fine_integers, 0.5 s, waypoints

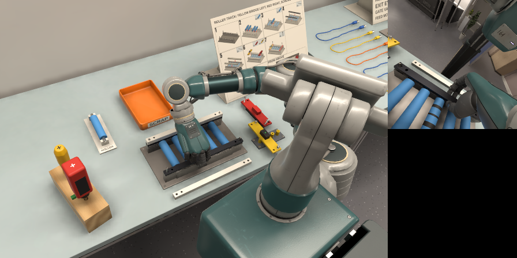R 378 -118 52, -1 -5 -100, -99 14 0, 11, tips 15 34 124, 23 60 125, 6 60 125, -10 40 58, -21 40 53. Base. Camera -61 294 865, 50 -43 -75, -61 -79 6
37839,-11780,5156,20269,-23407,518,1065,1511,3437,12370,2333,5985,12514,555,6019,12464,-987,3997,5847,-2129,3974,5291,0,0,0

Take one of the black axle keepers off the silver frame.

37776,-11746,5988,20257,-23376,607,0,1717,5530,11519,2133,4785,12114,536,5200,12091,-980,4199,5607,-2159,4149,5084,-2,1,-5
